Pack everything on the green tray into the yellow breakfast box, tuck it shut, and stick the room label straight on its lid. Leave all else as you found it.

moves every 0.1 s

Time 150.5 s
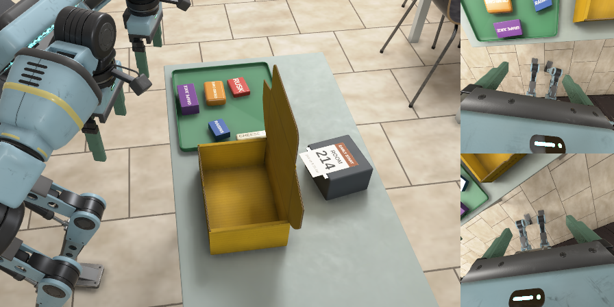C546 R446660414499600500485500401110e416634349 L456671487501600500485500401110e447639559

hold
B502498501
B509492503
B518484505
B526477507
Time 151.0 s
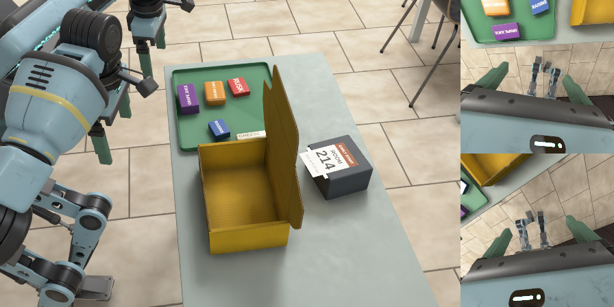C546 R449659411500600499486499401110e420634346 L459671484501600500486500401110e449639556

B531472509
B534469510
B536468510
B534470510
B530474509
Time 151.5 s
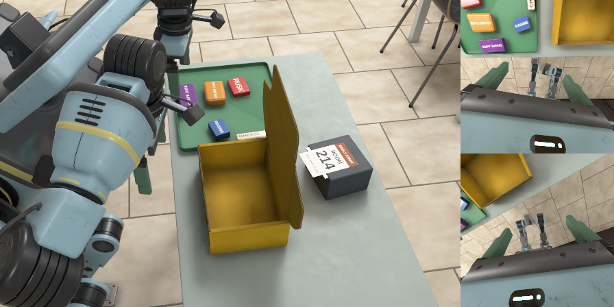C546 R469660394499600500490500401110e440634330 L476671467501600500490500401110e461639541

B524479507
B516486504
B507493502
hold
hold
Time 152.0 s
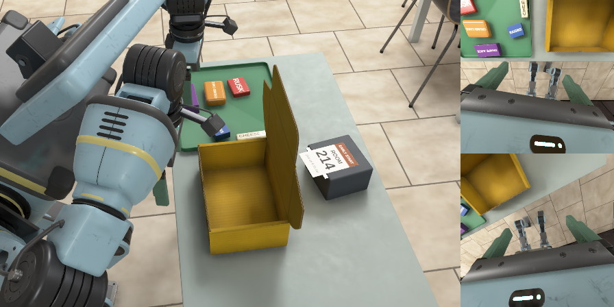C546 R475660390499600500491500400110e449634324 L481671463501600500491500400110e467639535

hold
hold
hold
hold
hold
R506499521515505505489 L496505521499497498500
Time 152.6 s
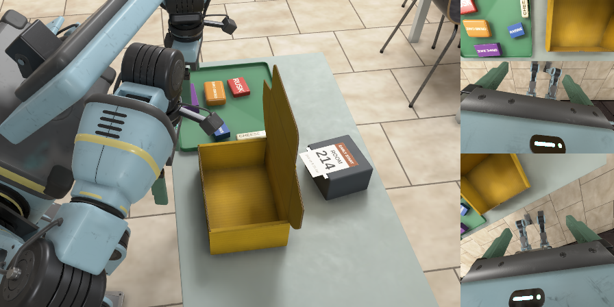C546 R474660390499600500491500400110e449634324 L480671463501600500491500400110e466639535

R512497542530509510479 L491510541497493497500
R516492549535512513500e513522498 L489512550496492496500
R518486545534513514489e511522497 L489512550496492496500
R521479538534515515500e511522498 L489511549497492496500
R524474534533515516490e510523497 L489511549497493497500e462533539
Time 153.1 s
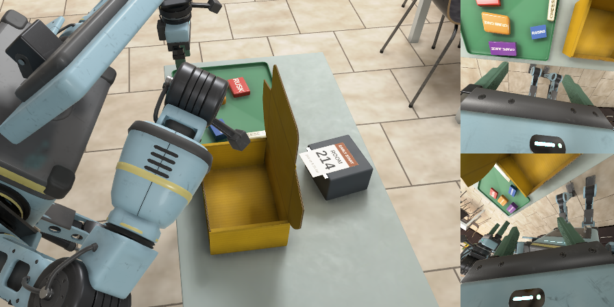C546 R482655411485585551468545417078e455645323 L475676485508600495503495400110e450651559

R529471527532516517500e509522498 L489511549497493497500
R533468521531517518490 L491511546497493497500
R536467513530517519500 L494507528498495498500
R540466506530517519489
R545468497529517520500 L500500500
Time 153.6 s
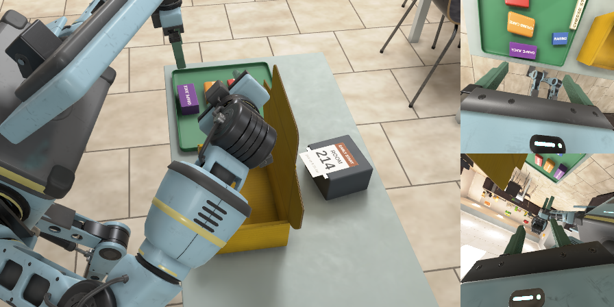C546 R501637423490531595426561472046e460657323 L471681506514599491514489402110e433663572

R548470491528517521490
R549473485528517521500e501520496
R552476479528517522494e500520496
R554481471527517523500
R556488467527517524500
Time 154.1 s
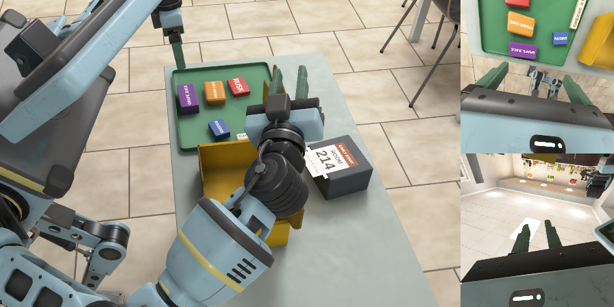C546 R526624415516486598407531520030e462668322 L470681506513599491514489402110e433663572

R554490462526517524500 L501499500
R553497459526516524500
R552504455526516524500
R550511454526515525500
R547517451526515526500
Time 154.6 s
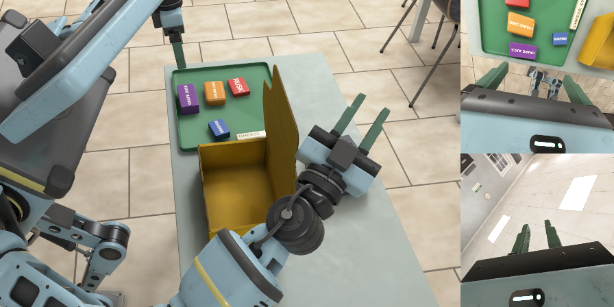C546 R558623390560459569420465549030e462677322 L471681506513599491514489402110e433663572

R543523452525515526500
R538529453524515526500
R533533456524515526500
R527538460523514527500
R521543464523513529500e495487494
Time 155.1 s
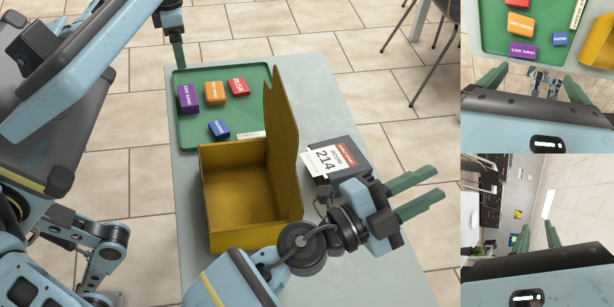C546 R578639366592475531464414537030e460675319 L471681506513599491514489402110e433663572

R514546469522513529500e495486495
R507550475521513530500e495485496
R497550481520513531500e496486497
R489553486519512533500
R479552492517511533500
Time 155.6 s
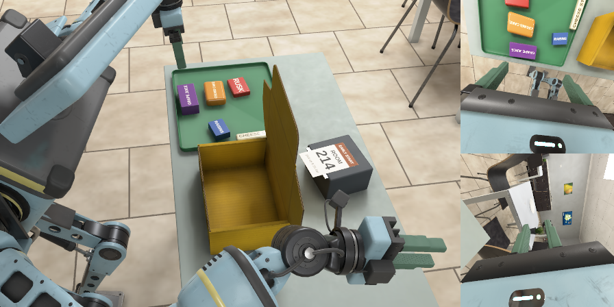C546 R580663353598518508517402505030e458669317 L471681506513599491514489402110e433663572

R470552498515510535500
R460547502513510536500
R450543505511509536500
R442538506508508536500e495491496
R437531506506507536500
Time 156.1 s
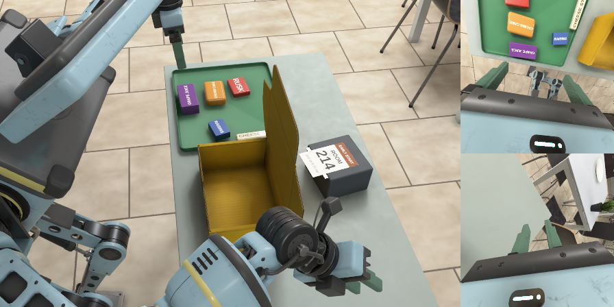C546 R555691353563577502575439473030e456666315 L471681506513599491514489402110e433663572

R432523505504507536500
R430516503502506535500
R429508501500505534500e496493496
R433503500499503531500e495493496
R459500499499502519500e498496498
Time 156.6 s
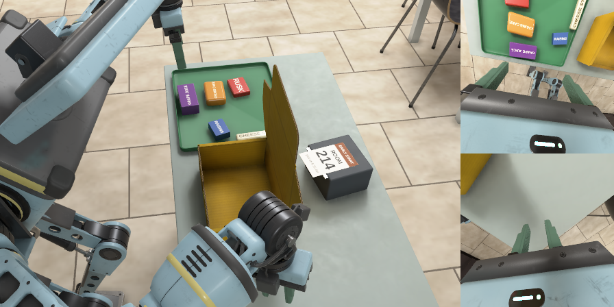C546 R518699355506600500593494463030e453663313 L471681506513599491514489402110e433663572

R486499499e501499500
R499501500500500502500e500499502
Re501500501
hold
R500500500
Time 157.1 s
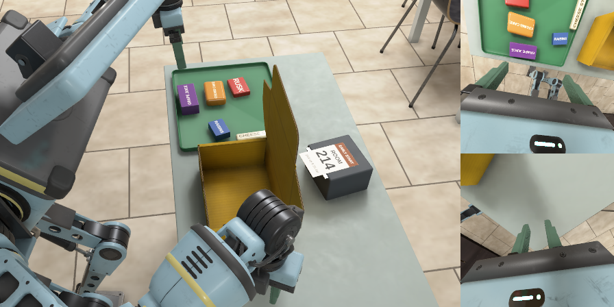C546 R515699354500600500593500463030e453663313 L471681506513599491514489402110e433663572

L501501500500498500495
L505507503500490501500
L510513505500480502490
L512516506500475503500
L513516506499475503494
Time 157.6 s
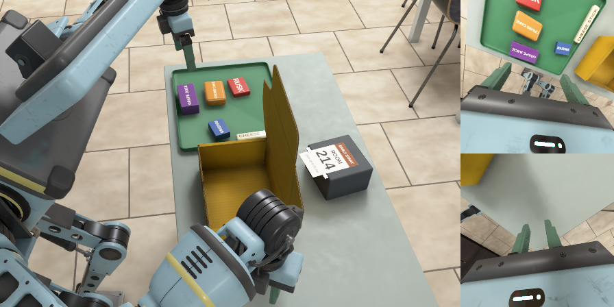C546 R514699354500600500593500463030e453663313 L474686508512599494538490408100e434665572

L513516506499475503500
L512516507500474503495
L512516506500475503500
L512516505499475503495
L512516506499475503500e501500499
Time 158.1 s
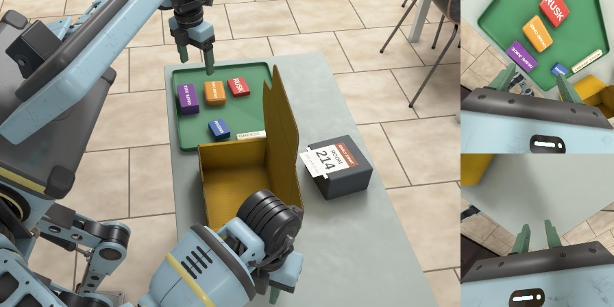C546 R515699354500600500593500463030e453663313 L480694511509600498573492432084e435667571

L512516506500475503494
L512515506500475502500
L512516506500475503495
L512516506500475503500
L512516505500475503494
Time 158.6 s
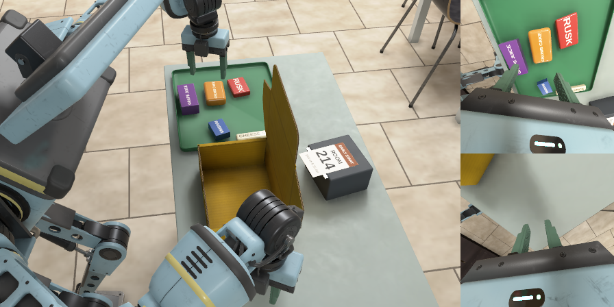C546 R515699354500600500593500463030e453663313 L487703514503600500598497479073e437668571

L512515505499475502500
L511515505499476502500
L506509503500485502500
L503503501
hold
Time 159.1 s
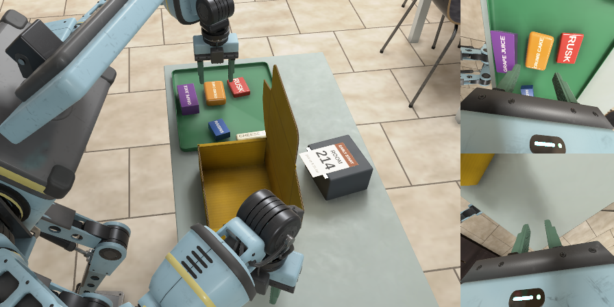C546 R515699354500600500593500463030e453663313 L492709516499600500599501511067e439669570

hold
hold
L497517511500499500500
L495534520500497500500
L496542517
L499538507500499499500
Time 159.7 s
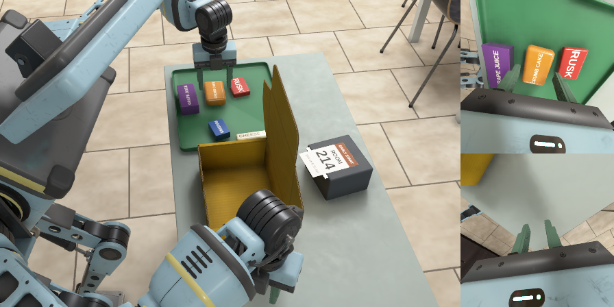C546 R514699354500600500593500463030e453663313 L490721522499600500599501514067e433674573

L500523501
hold
L500500500
L500500500500500500497
hold
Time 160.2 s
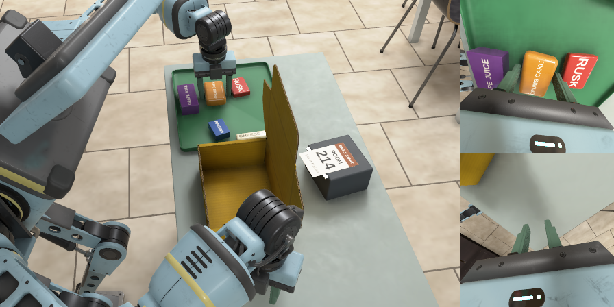C546 R514699354500600500593500463030e453663313 L490727522500600500599500514064e432675573

L500500500500500500497
hold
L500499500500500500497
hold
L500500500500500500497
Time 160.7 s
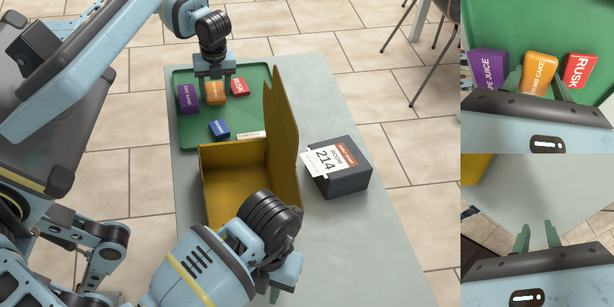C546 R515699354500600500593500463030e453663313 L490726522500600500599500514058e432675573

hold
L500500500500500500497
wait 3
L501478497500501500500e504492499
L501456493500503500500e509487497
L503449483500507500500e517484491
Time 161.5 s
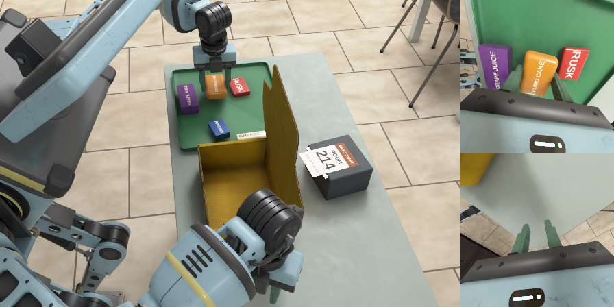C546 R515698354500600500593500463030e453662313 L491717521500600500599500512056e434672572

L504456472500511501500e526483487
L506466462500515500500e532481482
L508476456500518500500
L508486451500520500500
L509495447500522500500
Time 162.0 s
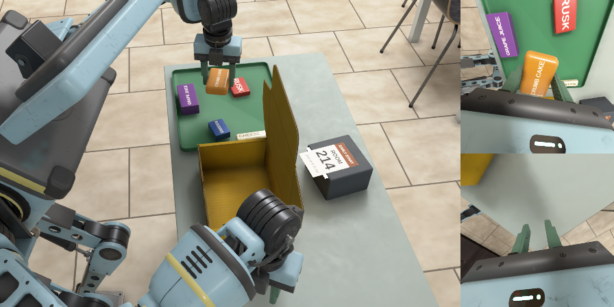C546 R515699354500600500593500463030e453663313 L494701503500600500599500487056e451663562

L509500447500522500500
L509501447500522500500e535491465
L509501447499521500500e533491461
L509500447499521500500e531492458
L509500447500522500500
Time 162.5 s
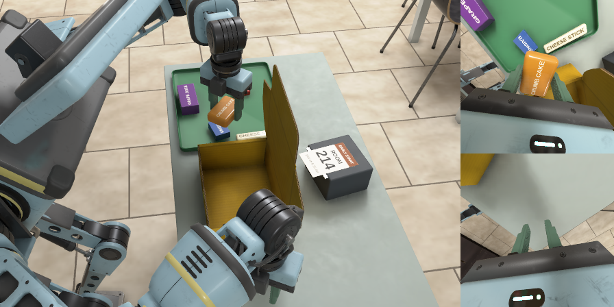C546 R515699354500600500593500463030e453663313 L499701471500600500584500445056e471658542

L509500447500522500500
L509500447499521499500
L509501447499521499500e519497452
L509501448499521500500e515496452
L509501447500522500500
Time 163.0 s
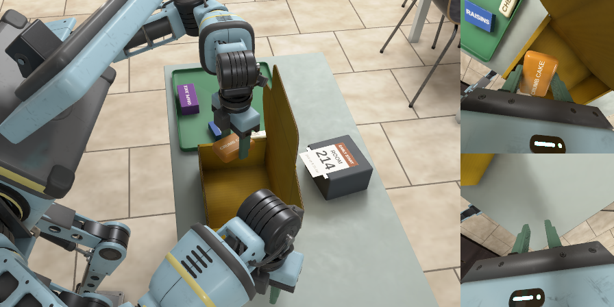C546 R515699354500600500593500463030e453662313 L504701443499600500555500416056e482657516

L509501447500522499500
L509500447499522499500
L509500448499521500500
L508500451499520500500
L505500470500512499500
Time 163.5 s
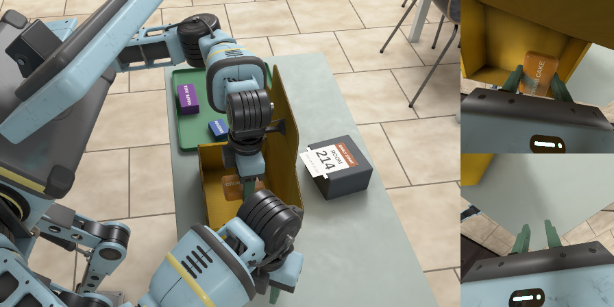C546 R515699354500600500593500463030e453662313 L509701417499600500521500402056e485658486

L502500491500504499500
L501499501
hold
hold
L501517500e502504503
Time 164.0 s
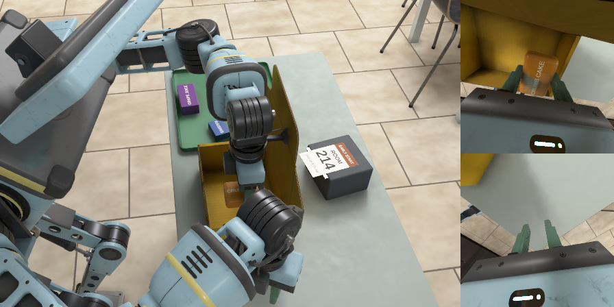C546 R515699354500600500593500463030e453662313 L509701412500600500513500401056e485658484

L502535501
L502544502500499500500
L501541501
L500536500
L500529500500500500511
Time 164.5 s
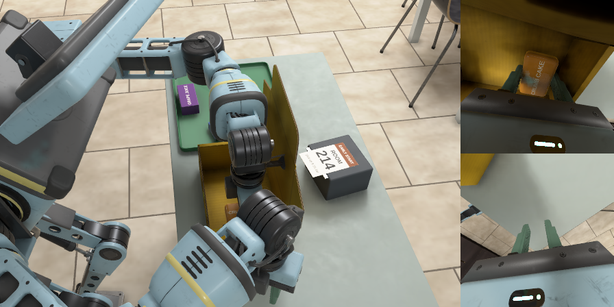C546 R515699354500600500593500463030e453663313 L510720412500600500514500401056e487669485

L500516500
hold
L500500500
hold
hold
L500478500e498485501
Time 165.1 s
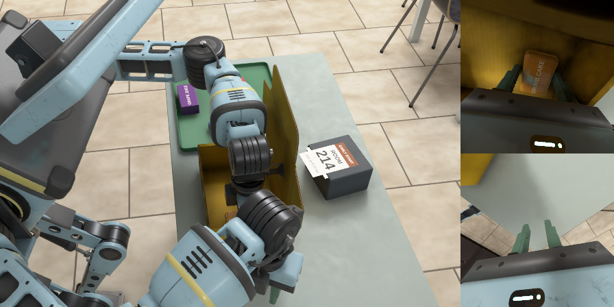C546 R515699354500600500593500463030e453663313 L510726412500600500514500401067e487671486

L500455500e497475498
L499444501e496471497
L498451505500500501508e496475502
L497464521e497480520
L495480539500499500513
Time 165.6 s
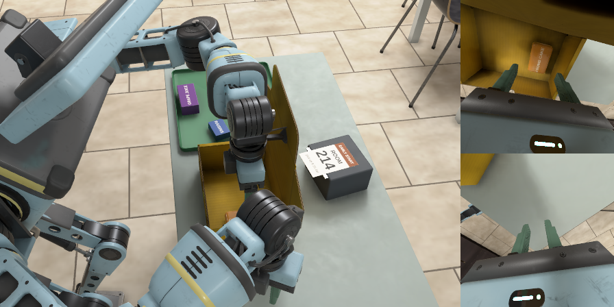C546 R515699354500600500593500463030e453662313 L509702416500600500514500401075e485658488

L494493550
L493498551500499500509
L492502553
L492502552500499500508e490504552
L492502553e487503549
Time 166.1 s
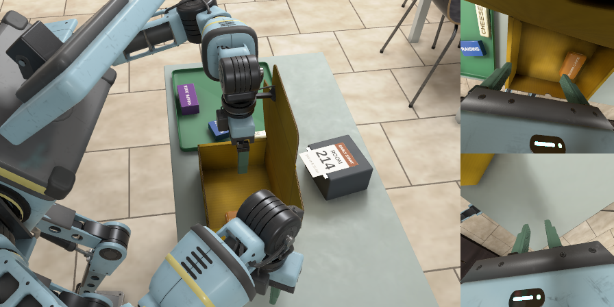C546 R515699354500600500593500463030e453663313 L505701443501600499516499401101e483659516

L491502552501499501506e484504547
L488503551e481505546
L485504549500499500503e477507547
L481504548e474508545
L477505547e471507542
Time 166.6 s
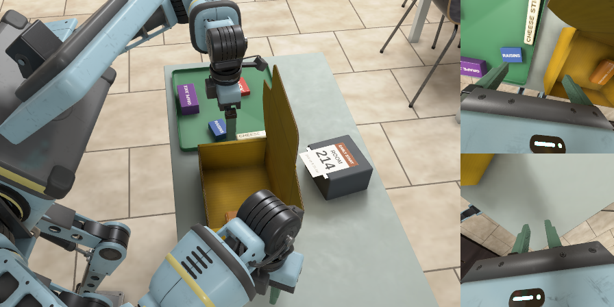C546 R515699354500600500593500463030e453663313 L498702471501600499518499402110e471662542

L473505545501499501500e468508541
L471506543e465509539
L470507542e461508537
L469506542500499501500
L468506542
